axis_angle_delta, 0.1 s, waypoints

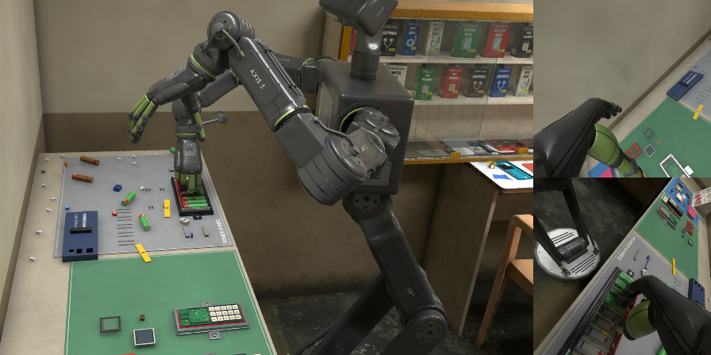R 418 -218 50, 6 -30 -95, -17 94 -31, 21, tips 15 29 124, 24 64 125, 6 65 125, -10 41 63, -21 39 57. L 446 312 411, 0 0 -100, -100 0 0, 96, tips 15 12 123, 21 -106 124, 4 -106 125, -13 -107 122, -28 -104 102. Base. Camera 371 1391 840, -9 -90 -43, -99 7 7

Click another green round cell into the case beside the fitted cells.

right position: 0.0 -0.3 -1.2; rotation: 0.89 -0.02 0.45 0.3; gripper: 2.2; thumb: -0.1 -0.1 0.0; index: 0.0 0.1 0.1; middle: -0.1 0.0 0.1; ring: 0.0 0.0 0.2; little: 0.0 0.0 0.1
left position: 0.0 0.0 0.0; rotation: 0.91 -0.36 -0.18 0.1
base: 0.0 0.0 0.0
